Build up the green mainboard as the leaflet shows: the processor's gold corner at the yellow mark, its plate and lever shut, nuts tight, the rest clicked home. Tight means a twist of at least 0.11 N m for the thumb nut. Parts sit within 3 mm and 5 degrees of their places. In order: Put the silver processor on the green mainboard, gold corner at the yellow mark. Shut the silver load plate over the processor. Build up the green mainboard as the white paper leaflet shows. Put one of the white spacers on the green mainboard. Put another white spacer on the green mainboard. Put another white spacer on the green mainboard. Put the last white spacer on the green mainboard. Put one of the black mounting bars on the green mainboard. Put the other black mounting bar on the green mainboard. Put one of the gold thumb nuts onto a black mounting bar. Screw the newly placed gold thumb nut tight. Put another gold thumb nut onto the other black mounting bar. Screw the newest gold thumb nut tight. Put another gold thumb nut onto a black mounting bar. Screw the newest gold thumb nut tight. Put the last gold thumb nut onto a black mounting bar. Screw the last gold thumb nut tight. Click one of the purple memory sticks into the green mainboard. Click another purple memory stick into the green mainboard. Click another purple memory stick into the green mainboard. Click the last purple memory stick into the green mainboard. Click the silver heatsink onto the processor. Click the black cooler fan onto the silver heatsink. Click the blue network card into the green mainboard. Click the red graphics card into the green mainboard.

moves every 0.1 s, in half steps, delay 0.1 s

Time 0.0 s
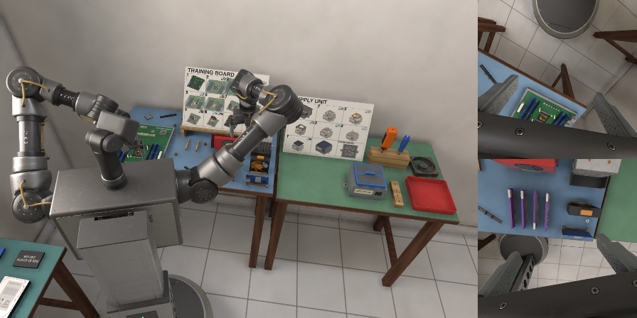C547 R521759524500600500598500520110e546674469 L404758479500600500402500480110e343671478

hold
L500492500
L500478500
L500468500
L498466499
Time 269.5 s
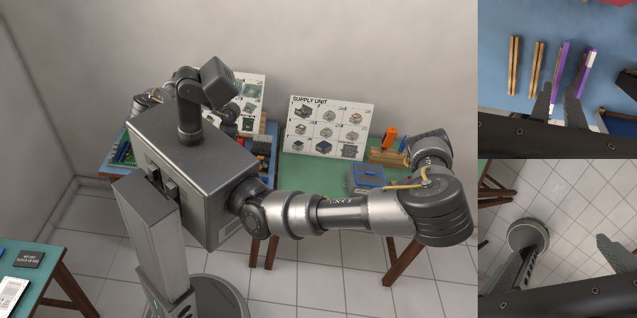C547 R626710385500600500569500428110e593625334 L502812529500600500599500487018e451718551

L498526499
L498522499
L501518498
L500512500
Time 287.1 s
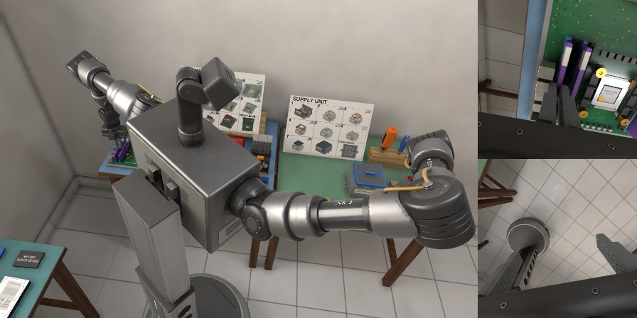C547 R626710385499600500569501428110e593625334 L367813553500600501599500488005e367685528

hold
hold
hold
L500498500
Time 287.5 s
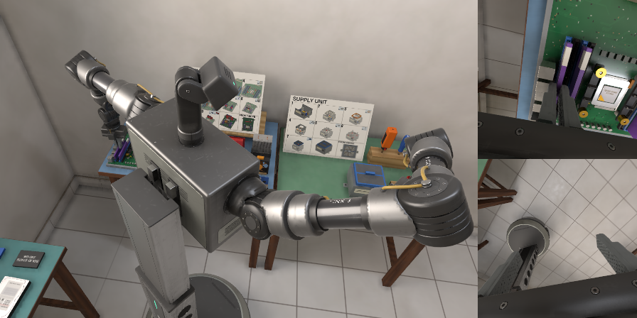C547 R626710385500600500569500428110e593625334 L367813553500600500599500488005e367685528

L500498500497502501510
L498498499497502501508
hold
L503498499500500500500
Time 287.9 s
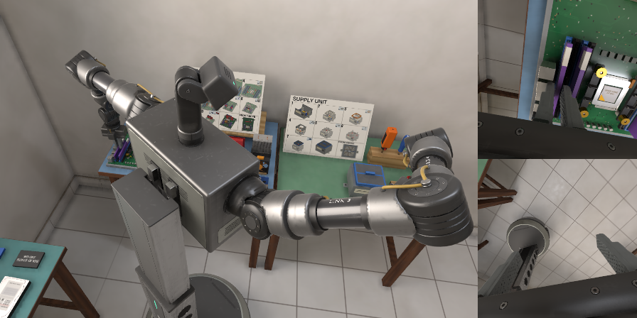C547 R626710385500600500569500428110e593625334 L367812553500600500599500487016e367685528

L503496499
Re500500500 L500484500e496486495
L504470500
L527464501500506500500
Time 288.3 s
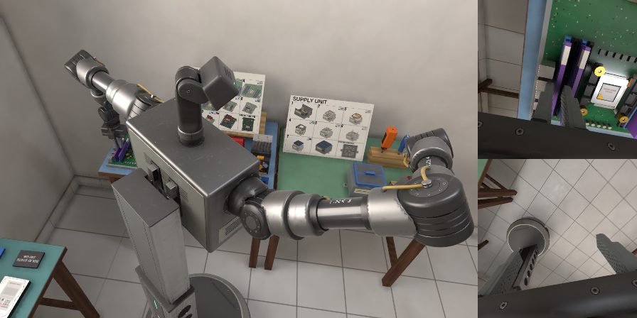C547 R626710385500600500569500428110e593625334 L367811553500600500599500487013e367684527

L558466502500514500540
L592472502498524499540
L618474504498530499540
L627478504500532500540
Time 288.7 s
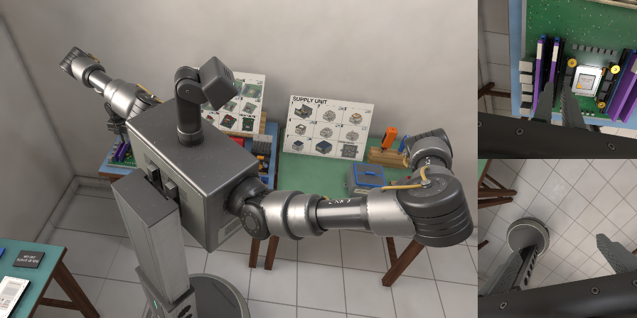C547 R626710385500600500569500428110e593625334 L379803554500600500597500477017e365680525

L631480505500534500532
L631482505500534500500
L631482505500532500500
L630482504498532499500
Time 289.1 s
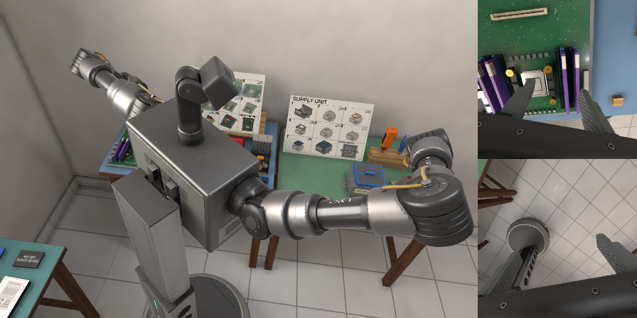C547 R626710385500600500569500428110e593625334 L408799555500600500588500453064e371685532

L631482505498532499500
L631484505500534500500
L630486504500534500500e596532554
L631484505500534500500e606524552
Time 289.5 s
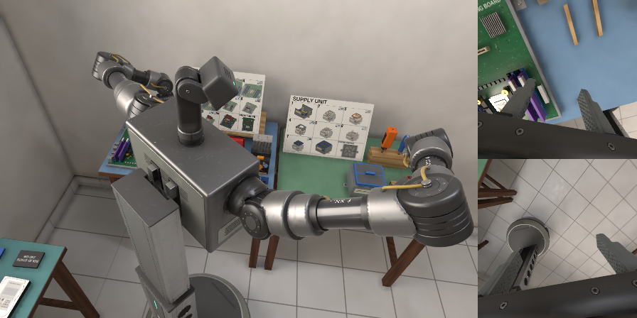C547 R626710385500600500569500428110e593625334 L436795556500600500574500433064e386693543

L631484505500532500500
L631486502500532500500
L631488502500532500500
L631488505500534500500e631498527
